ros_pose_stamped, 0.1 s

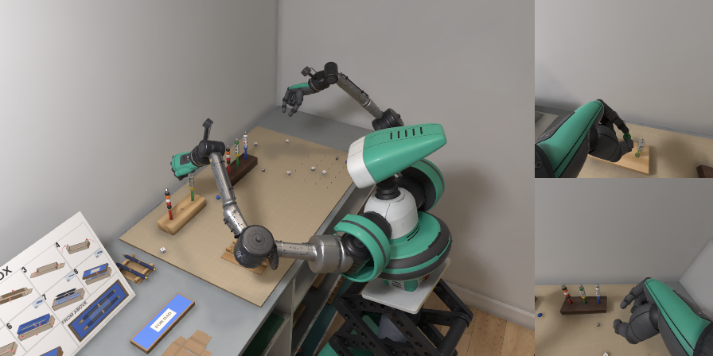R 610 -154 273, 13 45 -88, 96 -27 0, 11, tips 15 29 124, 15 66 126, 6 43 74, -10 40 66, -21 39 60. L 701 287 197, 33 -41 -85, -77 -64 1, 3, tips 15 -33 125, 16 -58 125, 7 -44 67, -10 -41 60, -21 -40 55. Base. Camera -311 1120 1092, 51 -63 -58, -78 -63 1
right_pose: {position: {x: 0.6101, y: -0.1543, z: 0.2729}, orientation: {x: -0.772, y: -0.588, z: -0.194, w: 0.145}}
right_gripper: {position: 0.0109}
right_thumb: {thumb_x: 0.0154, thumb_y: 0.0286, thumb_z: 0.1240}
right_index: {index_x: 0.0152, index_y: 0.0657, index_z: 0.1259}
right_middle: {middle_x: 0.0064, middle_y: 0.0433, middle_z: 0.0738}
right_ring: {ring_x: -0.0096, ring_y: 0.0402, ring_z: 0.0658}
right_little: {little_x: -0.0209, little_y: 0.0391, little_z: 0.0596}
left_pose: {position: {x: 0.7010, y: 0.2869, z: 0.1973}, orientation: {x: 0.870, y: -0.410, z: 0.247, w: 0.120}}
left_gripper: {position: 0.0035}
left_thumb: {thumb_x: 0.0152, thumb_y: -0.0328, thumb_z: 0.1247}
left_index: {index_x: 0.0160, index_y: -0.0581, index_z: 0.1254}
left_middle: {middle_x: 0.0066, middle_y: -0.0445, middle_z: 0.0672}
left_ring: {ring_x: -0.0103, ring_y: -0.0415, ring_z: 0.0602}
left_little: {little_x: -0.0212, little_y: -0.0399, little_z: 0.0547}
base: {forward: 0.0000, left: 0.0000, turn_left: 0.000}

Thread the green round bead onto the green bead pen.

right_pose: {position: {x: 0.6103, y: -0.1544, z: 0.2727}, orientation: {x: -0.772, y: -0.588, z: -0.194, w: 0.145}}
right_thumb: {thumb_x: 0.0155, thumb_y: 0.0288, thumb_z: 0.1241}
right_index: {index_x: 0.0150, index_y: 0.0655, index_z: 0.1258}
right_ring: {ring_x: -0.0096, ring_y: 0.0400, ring_z: 0.0655}
right_little: {little_x: -0.0208, little_y: 0.0386, little_z: 0.0595}
left_pose: {position: {x: 0.7050, y: 0.2809, z: 0.1938}, orientation: {x: 0.870, y: -0.410, z: 0.247, w: 0.120}}
left_gripper: {position: 0.0000}
left_thumb: {thumb_x: 0.0155, thumb_y: -0.0381, thumb_z: 0.1234}
left_index: {index_x: 0.0160, index_y: -0.0538, index_z: 0.1247}
left_middle: {middle_x: 0.0065, middle_y: -0.0444, middle_z: 0.0673}
left_ring: {ring_x: -0.0104, ring_y: -0.0415, ring_z: 0.0600}
left_little: {little_x: -0.0207, little_y: -0.0399, little_z: 0.0549}
